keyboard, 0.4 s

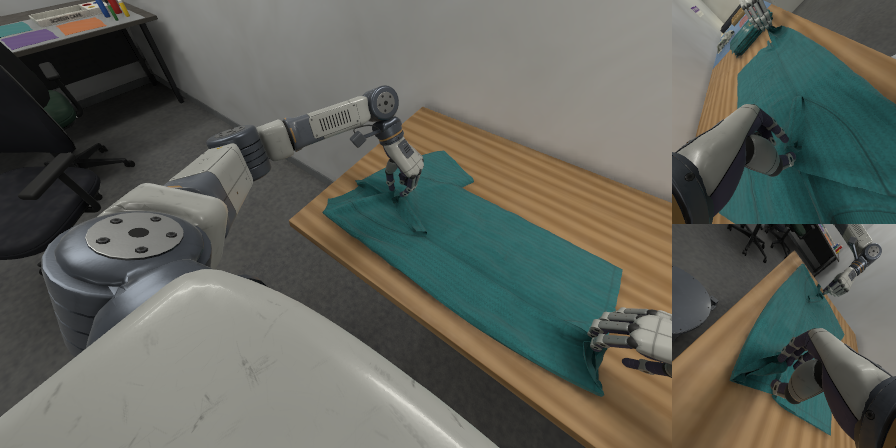R 479 482 74, 9 99 11, -77 0 64, 30, tips 15 24 124, 21 69 125, 4 70 125, -13 70 122, -28 72 109. L 167 500 474, 0 100 0, -77 0 63, 8, tips 15 -30 124, 15 -63 125, 6 -44 74, -10 -40 66, -21 -39 60. Base. Head 39 54. Camera 560, 0 81 58, 100 0 0

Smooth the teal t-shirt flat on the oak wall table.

R> x1 L> a1 f14 s1 i1 l1
